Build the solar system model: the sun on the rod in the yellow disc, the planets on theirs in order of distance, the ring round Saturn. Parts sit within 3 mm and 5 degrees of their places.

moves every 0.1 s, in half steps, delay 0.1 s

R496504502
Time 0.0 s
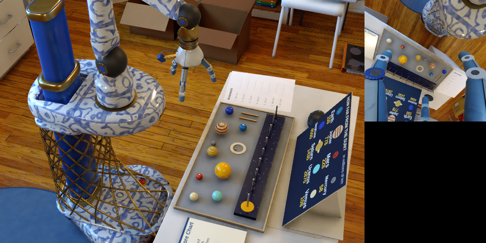C544 R497765566500600500531500595142t500418647i571541647m429541647e419680604

R499502498500502500500t500506500i495497500m505497500
R502506495500506500500t500512500i490494500m510494500
R507516487500510500500t500511500i490494500m510494500
R510524481500512500500t500509499i491495499m509495499
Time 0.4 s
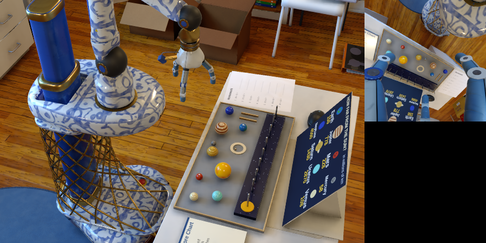C544 R498767565500600501535500594126t500429647i561535647m439535647e421680603

R518534474499512498500t500506500i491495500m509495500
R525544466499512498500t500505500i490495500m510495500
R529550461500514500500t500506500i490494500m510494500
R532554458500514500500t500507500i490494500m510494500
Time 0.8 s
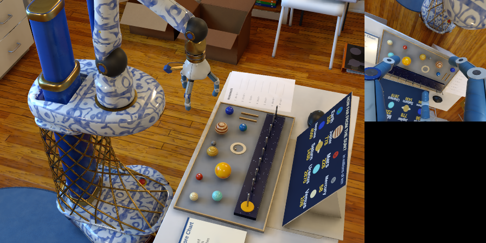C544 R504776558500600501544499590103t500437647i550529647m450529647e431681596

R533556457499514498500t500508500i490494500m510494500
R533556457499516498500t500508500i490494500m510494500
R533556457499516498500t500508500i496498500m504498500
R533556457499516498500t500508500i496498500m504498500
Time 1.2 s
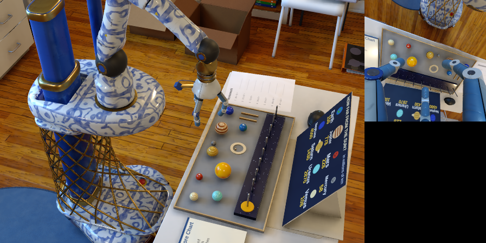C544 R511788548499600501554500584080t500447647i539523647m461523647e444684587

R532556458499516498500t500508500
R531558461499516498500t500502499i496497499m504497499
R529562461499516498500t500509499i486492497m514492497
R528566464499516498500t500504500i500499500m500499500
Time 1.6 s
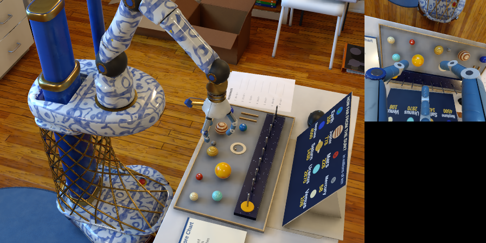C544 R518799540499600501562500578070t500453646i536521646m464521646e453688580

R524566469499514498500t500508499i495497499m505497499
R519568476499514498500t500500501i506504501m494504501
R513564482499514498500
R508556489499512498500i505503501m495503501
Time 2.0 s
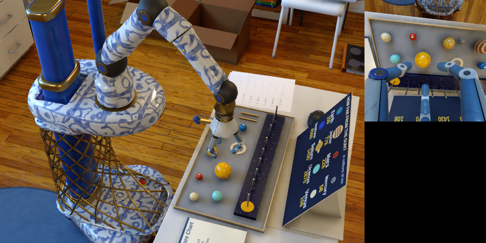C544 R524815533499600501572500570065t500459647i534520646m466520646e466698571

R502548495499510498500t500499500
R499538498499510498500
R498528501499508498500
R498520501
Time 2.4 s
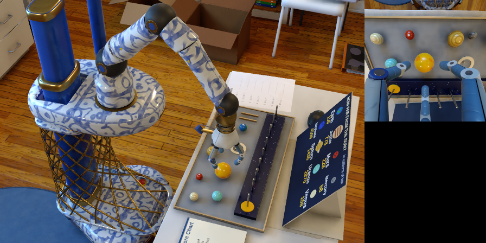C544 R524823532500600500576500565068t500458647i536521647m464521647e469702568

R496512502
hold
hold
hold
hold
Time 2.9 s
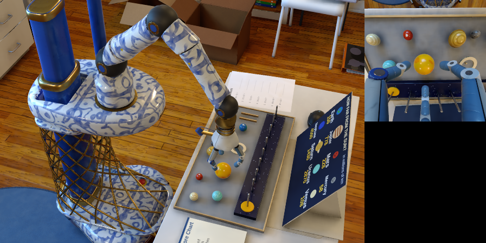C544 R524825533500600500576500564068t500458647i536521647m464521647e471703568

hold
R496500500
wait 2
R496502500
R496508500
R494516501
R495528498
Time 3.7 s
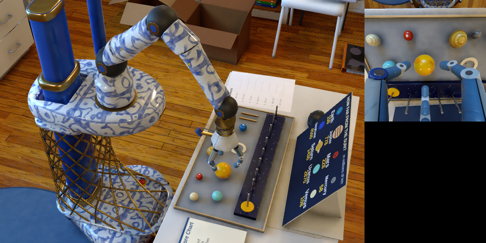C544 R524827532500600500576500564068t500458647i536521647m464521647e471704567

R495536498
R495538498
R496534500
R496526502
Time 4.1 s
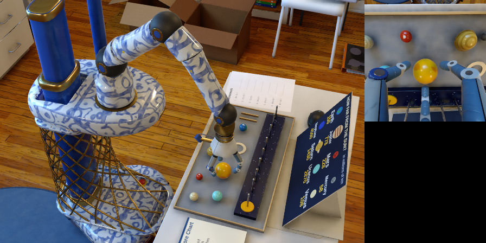C544 R523835532500600500576500564068t500458647i536521647m464521647e474708565

R498514501
R496506502
hold
hold
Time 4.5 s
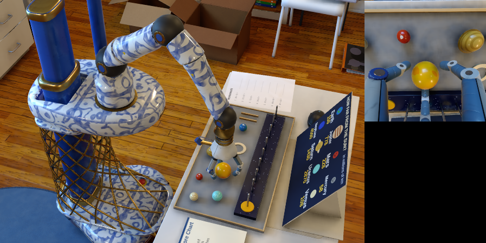C544 R523837532500600500576500564068t500458647i536521647m464521647e475709564

hold
Rt500505500i496497500m504497500
hold
Rt500505500i496498500m504498500
Rt500505500i495498500m505498500
Rt500506500i495498500m505498500
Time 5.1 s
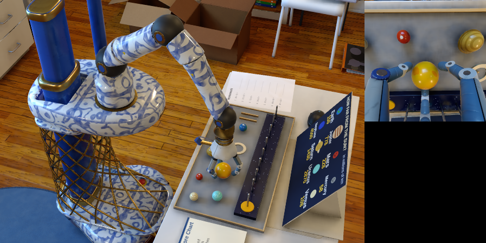C544 R523836532500600500576500564059t500463647i532519647m468519647e475709564

Rt500506500i496497500m504497500
Rt500503499i497498499m503498499
R498502501t500508497i489493496m511493496
Rt500514495i482489493m518489493
Rt500516494i480489492m520488492
R496494500
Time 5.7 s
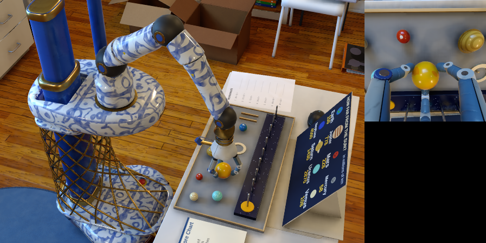C544 R523837532500600500576500564051t500467646i529517646m471517646e475709564

R496484500
R501470490t500515495
R511456474
R520448453
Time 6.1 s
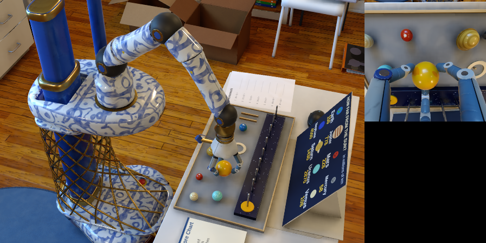C544 R525830529500600500576500564051t500467646i529517646m471517646e473707565

R527448433
R534450420
R536450415
R533454418
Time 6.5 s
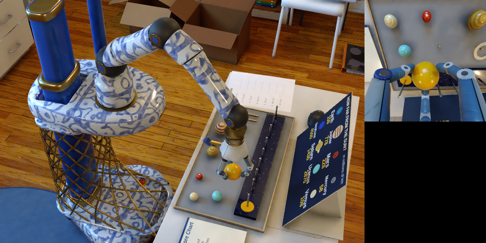C544 R531821515500600500576500565051t500467646i529517646m471517646e473709561

R532460424
R526468431
R520478444
R511490462
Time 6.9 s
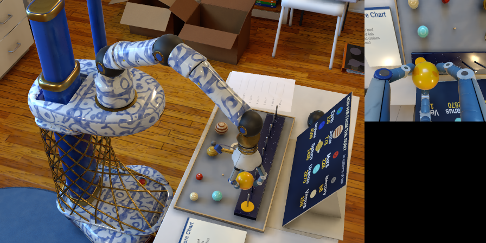C544 R539812499500600501576500565051t500467646i529517646m471517646e476719553

R504506482
R498510496
R495506503500500500500
R495502503
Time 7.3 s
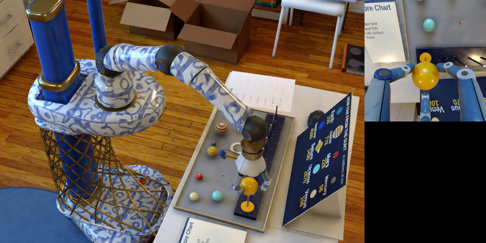C544 R541813495500600500576500565051t500467646i529517646m471517646e477725550

hold
R493500504
R493502504
R496508505
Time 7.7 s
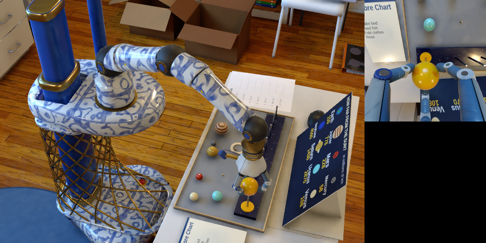C544 R541813494500600500576500565051t500467646i529517646m471517646e478726550

R497514506
R495514507
R492512507
R491512505
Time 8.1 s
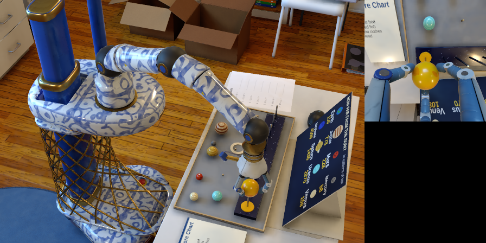C544 R542815494500600500576500565051t500467646i529517646m471517646e478727549

R491514505
R491514505
R491516505
R493518504
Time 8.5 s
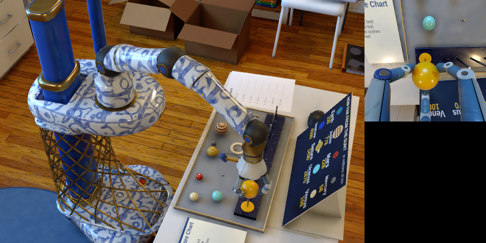C544 R542818495499600501576500565051t500467646i529517646m471517646e479728549

R493514504
R493512504
R493514504
R493514504
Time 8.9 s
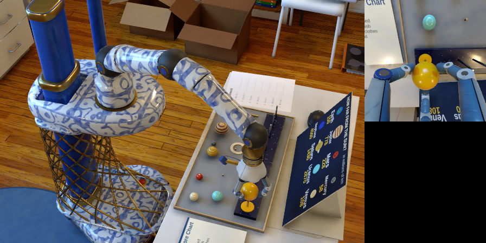C544 R542820495499600501576500565051t500467646i529517646m471517646e479729549

R492510502
Ri480491492
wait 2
R493504504t500507498i490495497m510494497
Rt500499500i500499500m501500500
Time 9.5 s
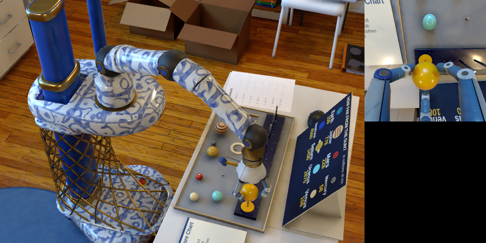C544 R542821495500600500576500565051t500468646i529517646m471518646e479730548

R493502504i501500500m499500500
R491500505t500499500i500501500m498500500
R491492505t500498500i501501500m498500500
R491482505t500497500i501501500m498501500
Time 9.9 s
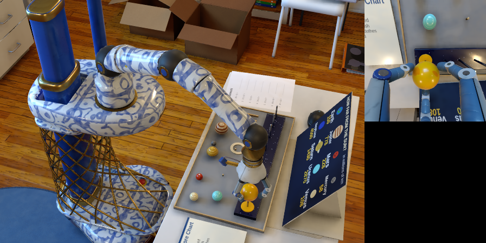C544 R542821495500600500576500565055t500466646i531518646m469519647e479729548

R491468505t500495500i504502500m496502500
R490460507i503502500
R490466507t500497500
R490480507m499500500
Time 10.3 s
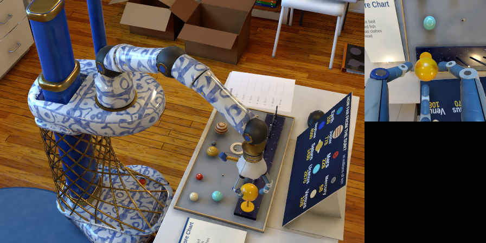C544 R542813494500600500576500565063t500461646i534520646m466520647e478726550

R490494507
hold
hold
hold
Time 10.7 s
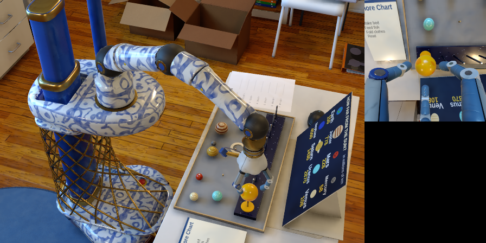C544 R542811495500600500576500565065t500460646i535520646m465520647e477725550

R489504506
R490502507t500502500i498499500m502499500
R491494512t500508500i493496500m507496500
R488488520500502500500t500511500i490494500m510494500
R482494542t500511500i490494500m510494500
R475504563500502500500t500502500i499499500m501499500
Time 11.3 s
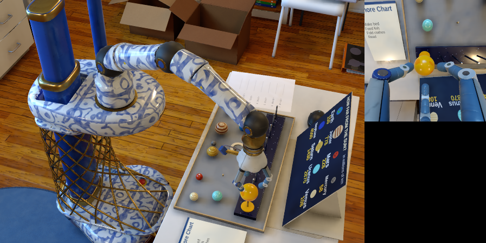C544 R541809497500600500577500564047t500469646i527516646m472516647e476720553

R471514581t500505499i494496498m506496498
R468524592500502500500t500502500i499499500m502499500
R467530595500504500500t500504501i497498501m504498501
R467532598t500500501i500500501m500500501e522494536
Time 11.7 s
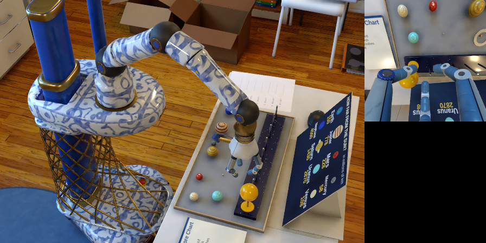C544 R535813515500600500578500563037t500474646i523513646m477513646e472707563

R467532598503504501500t500506498i492496497m508496497e524498535
R467532598t500502500i498499500m502499500
R467532595500502500500t500504499i496498499m505497499
R466534596500502500500t500507498i493496497m508495497
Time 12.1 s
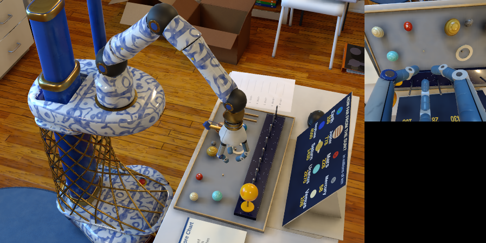C544 R529819536500600500579500561029t500477646i519511646m481511646e470700573

R466534596501504502500t500498501i501501501m498501501
R467532595i504502502
R469532590
R470532582502502499500
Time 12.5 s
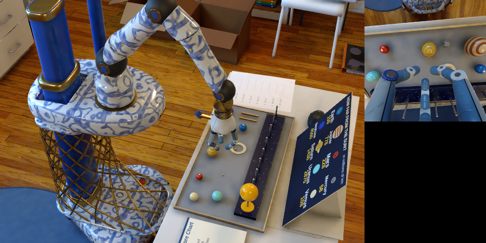C544 R523826554500600500581500559027t500478646i518511646m482510646e470698579

R475532568
R482528551500502500500
R488526532
R492520515
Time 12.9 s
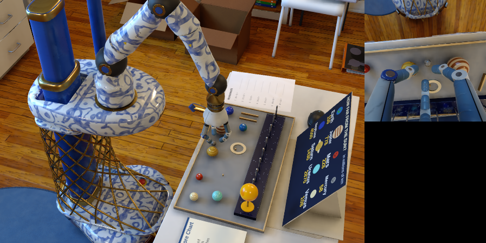C544 R518832568501600500582500558032t500476647i521512647m480512647e472698585

R496512505
hold
hold
hold
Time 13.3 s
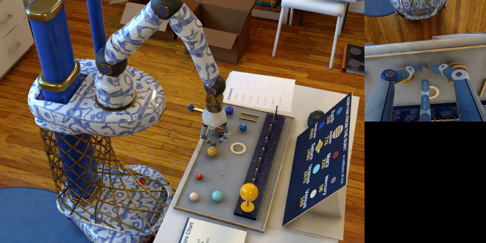C544 R517835570500600500582500558032t500476647i521512647m480512647e474699585

R497506499
R497514499
R497524499
R497528499
R497524499
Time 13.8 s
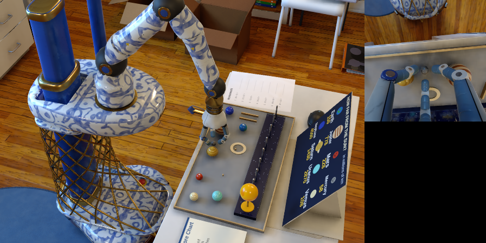C544 R517838570500600500582500558032t500476647i521512647m480512647e476701584

R497516499
hold
hold
Rt500504500i498499500m503498500
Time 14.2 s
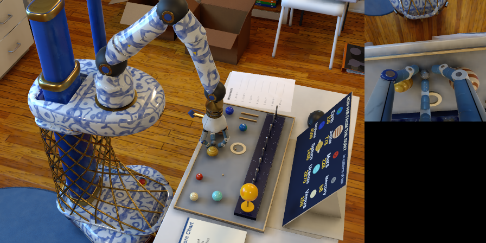C544 R517841570500600500582500558032t500476647i521512647m480512647e478703583

Rt500506500i496498500m505497500
hold
Rt500506500i496497500m505497500
Rt500506500i496497500m505497500
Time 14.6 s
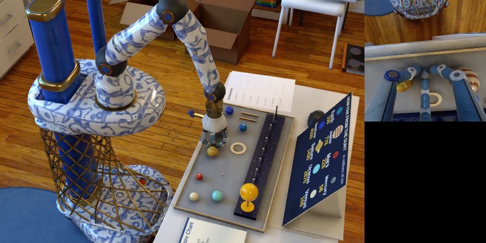C544 R517841570500600500582500558023t500481647i517510647m484509647e478703584

Rt500506500i496497500m505497500
Rt500503499i499500500m502499499
Rt500508496i492496496m508495495
Rt500513493i485492491m515491491
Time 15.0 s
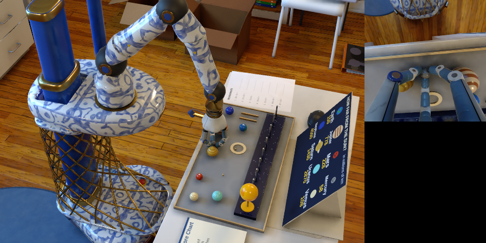C544 R517841570500600499582500558018t500483648i516509647m487508647e478703584

Rt500516491i480489487m519489487
Ri481489489m519489488
R496490502i482489489
R497474499
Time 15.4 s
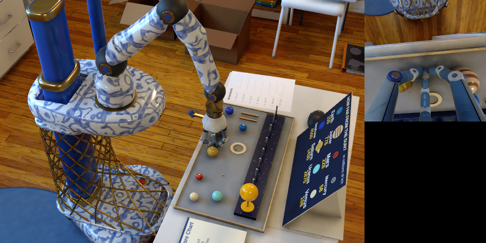C544 R517840570500600500582500558014t500485646i514509646m487507646e477702584

R502454487500502500500
R510442472500504500500
R524442448500506500500
R537448425500508500500
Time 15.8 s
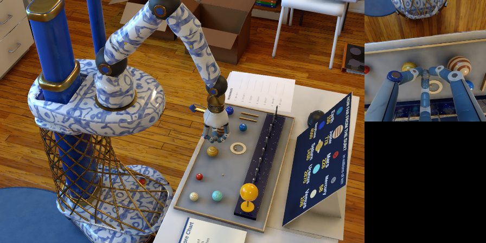C544 R519831566500600500583500556014t500485646i514509646m487507646e472698584

R543462411500510500500
R543472406500512500500
R544476405500512500500
R544478405500512500500
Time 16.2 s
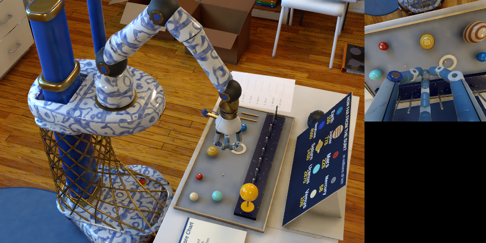C544 R529822546500600500587500549014t500485646i514509646m487507646e472700577

R543480406499512498500
R543480406499514498500
R540480410499512498500
R537484416499510498500
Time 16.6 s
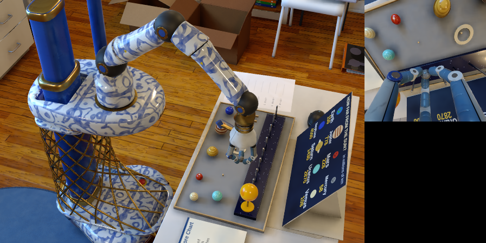C544 R539818525499600500591500541014t500485646i514509646m487507646e476708568

R529492432499510498500
R522500447499510498500t500514493i483488489m519490488
R511506467
R503512485
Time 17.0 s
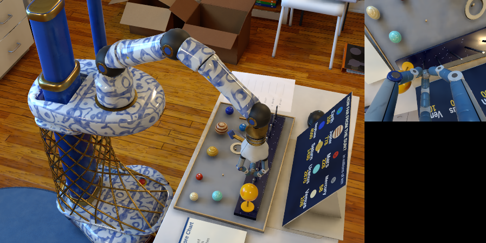C544 R546816511500600500594500534014t500485646i514508646m488507646e481719560

R498510496
hold
hold
hold
hold
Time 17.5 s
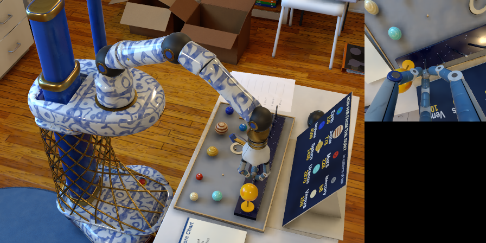C544 R547818510500600500594500534014t500485646i514508646m488507646e482721559

hold
R496500502
hold
hold
R495502503
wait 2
R496504502i481489489
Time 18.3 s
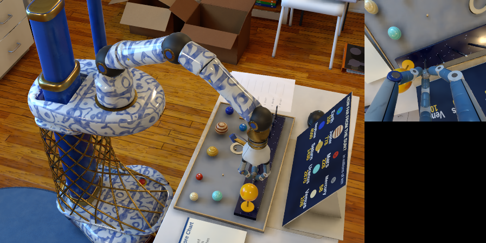C544 R547818510500600500594500534014t500485646i514508646m488507646e482721559

R496510500
R494512501
R495510503
R495508503
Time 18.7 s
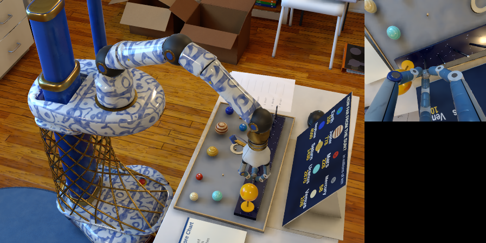C544 R547820510500600500594500534014t500485646i514508646m488507646e482722558

R496510502
R496510500
R495510503
R495510503
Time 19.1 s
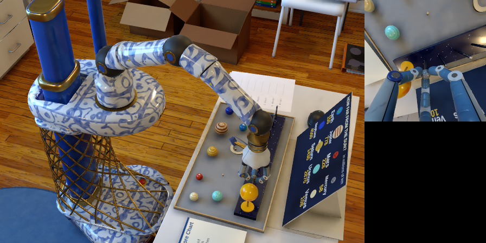C544 R547822510500600500594500534014t500485646i514508646m488507646e483723558

R495510503
R495510503
R495508503
R495506503
